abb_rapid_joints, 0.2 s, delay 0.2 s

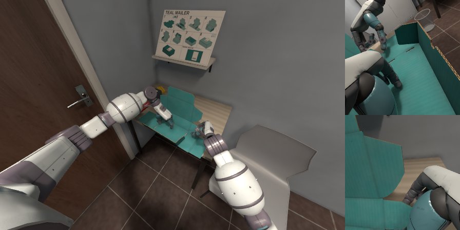R joints 40 20 -36 113 -1 -62 81, 709 20 828, 33 56 -76, 91 -39 11, 32, tips 22 21 153, 21 94 155, 9 54 92. L joints 67 42 -43 83 91 -82 -77, 711 238 803, 5 -2 -100, 18 98 -1, 49, tips 22 -10 153, 22 -104 154, 9 -54 91. Torso joints 462. Base. Head 18 44. Camera 198 24 1426, 69 22 -69, 30 -95 0
T_ROB_R: MoveAbsJ [40.1,19.6,-35.7,113.2,-0.8,-61.8,80.6], vmax, fine, tool0;
T_ROB_R: g_MoveTo 32.3;
T_ROB_R: Set_thumb [21.6,21.4,153.3];
T_ROB_R: Set_index [21.4,94.2,154.6];
T_ROB_R: Set_middle [8.8,54.1,92.4];
T_ROB_L: MoveAbsJ [66.8,42.1,-43.0,83.4,91.0,-82.4,-76.8], vmax, fine, tool0;
T_ROB_L: g_MoveTo 49.1;
T_ROB_L: Set_thumb [21.9,-9.8,152.6];
T_ROB_L: Set_index [21.7,-104.5,154.4];
T_ROB_L: Set_middle [8.6,-54.2,90.9];
Set_torso [461.8];
Set_base [0.0,0.0,0.0];
Set_head [17.5,43.8];

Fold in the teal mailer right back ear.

T_ROB_R: MoveAbsJ [38.1,18.4,-36.8,115.6,-3.9,-63.6,81.4], vmax, fine, tool0;
T_ROB_R: g_MoveTo 32.6;
T_ROB_R: Set_thumb [22.1,21.0,153.3];
T_ROB_R: Set_index [21.1,94.4,154.5];
T_ROB_R: Set_middle [8.8,54.2,91.8];
T_ROB_L: MoveAbsJ [66.3,41.4,-43.9,81.8,89.4,-81.3,-77.8], vmax, fine, tool0;
T_ROB_L: g_MoveTo 47.3;
T_ROB_L: Set_thumb [21.2,-11.8,153.0];
T_ROB_L: Set_index [21.0,-103.3,155.0];
T_ROB_L: Set_middle [8.6,-54.3,90.4];
Set_torso [460.6];
